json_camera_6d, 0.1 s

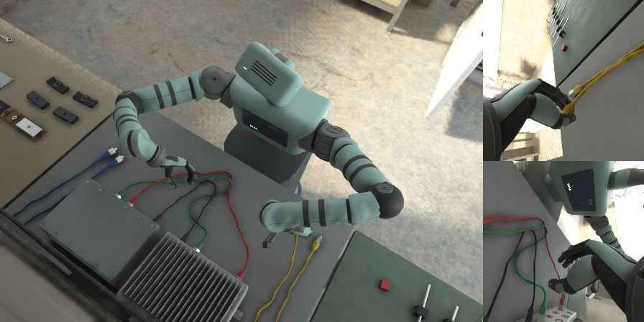R -184 68 1106, 15 86 48, 91 -31 29, 34, tips 13 16 104, 20 63 105, 5 63 106. L 175 223 1126, -3 26 97, -98 -18 2, 13, tips 13 -26 104, 20 -51 105, 6 -52 105. Base. Camera 1141, 9 -53 -85
{"right": {"position": [-0.184, 0.068, 1.106], "rotation": [-0.398, -0.397, 0.827, 0.906, -0.313, 0.285], "gripper": 0.034, "thumb": [0.013, 0.016, 0.104], "index": [0.020, 0.063, 0.105], "middle": [0.005, 0.063, 0.106]}, "left": {"position": [0.175, 0.223, 1.126], "rotation": [-0.183, 0.948, -0.260, -0.983, -0.185, 0.020], "gripper": 0.013, "thumb": [0.013, -0.026, 0.104], "index": [0.020, -0.051, 0.105], "middle": [0.006, -0.052, 0.105]}, "base": [0.000, 0.000, 0.000]}

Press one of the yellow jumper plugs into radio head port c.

{"right": {"position": [-0.184, 0.068, 1.106], "rotation": [-0.398, -0.396, 0.828, 0.906, -0.313, 0.285], "gripper": 0.034, "thumb": [0.013, 0.016, 0.104], "index": [0.020, 0.063, 0.105], "middle": [0.005, 0.062, 0.106]}, "left": {"position": [0.157, 0.222, 1.119], "rotation": [0.015, 0.968, -0.251, -0.995, -0.009, -0.095], "gripper": 0.000, "thumb": [0.015, -0.045, 0.098], "index": [0.018, -0.042, 0.102], "middle": [0.005, -0.044, 0.102]}, "base": [0.000, 0.000, 0.000]}
